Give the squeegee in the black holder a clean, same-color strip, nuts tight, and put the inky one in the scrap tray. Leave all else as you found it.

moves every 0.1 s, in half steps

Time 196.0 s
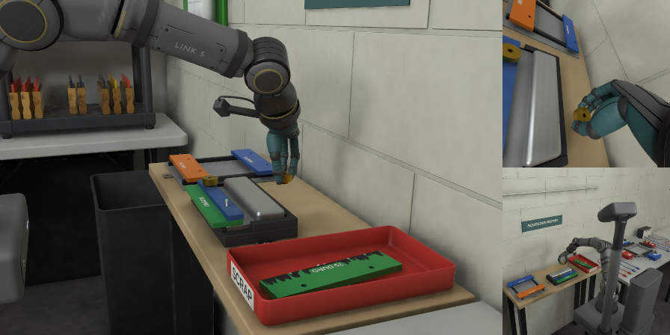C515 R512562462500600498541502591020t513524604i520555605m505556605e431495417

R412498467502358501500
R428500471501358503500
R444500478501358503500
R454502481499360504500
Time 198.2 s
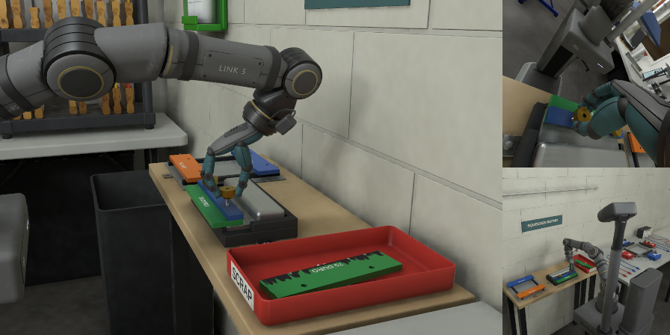C515 R489565452500600501401500513020t512524604i520555605m505556605e442511427

R500504500
hold
R500504500
R500506500
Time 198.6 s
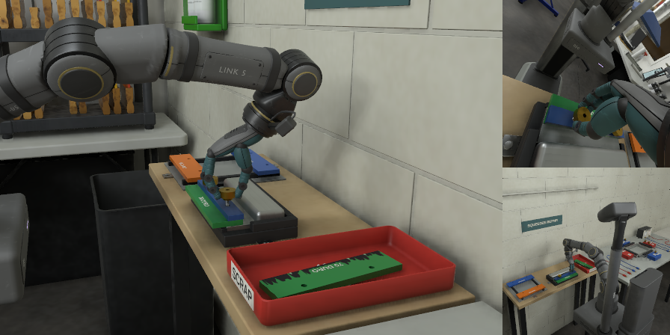C515 R489566452500600501401500513020t512524604i520555605m505556605e442511427

R501508498
R501510498
hold
hold
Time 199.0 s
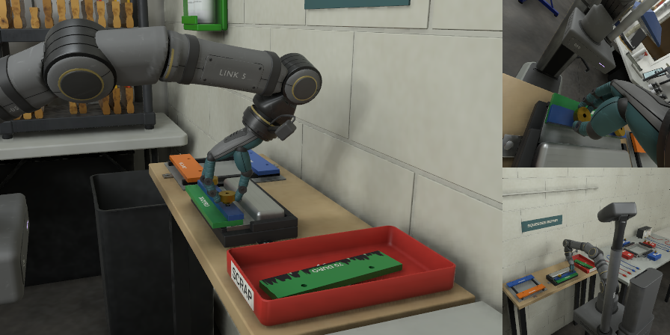C515 R489567452500600501401500513020t512524604i520555605m505557605e442512426

hold
hold
R500500500500514500500t501518494i499491497m500490496
R500500500500534500500
R500500500500570500500t502520494i499490498m500489496
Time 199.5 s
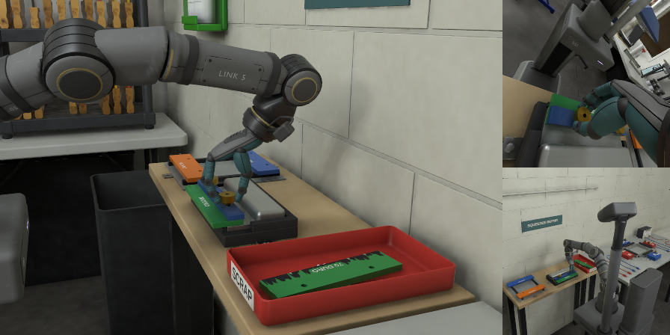C515 R489568452500600500402500520019t511524604i520554605m505557605e442511425

R500500500500602500500
R498498499500626500500
R498500499500636500500
R498500499500640500500
